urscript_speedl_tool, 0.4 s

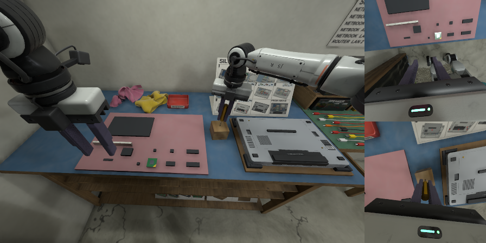R 178 402 427, 0 100 1, 94 0 -35, 17. L -210 289 189, 0 100 0, 100 0 0, 50. Base. Head 0 45. Camera 1336, 0 71 71, 100 0 0

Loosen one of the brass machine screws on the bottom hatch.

speedl(in_tool([-0.063, 0.032, -0.137, 0.00, 0.00, 0.00]), a=5) # right
rq_move(255) # right
speedl(in_tool([0.000, 0.000, 0.000, 0.00, 0.00, 0.00]), a=5) # left
rq_move(155) # left
set_base([0.000, 0.000, 0.000])
set_head([0.00, 0.00])
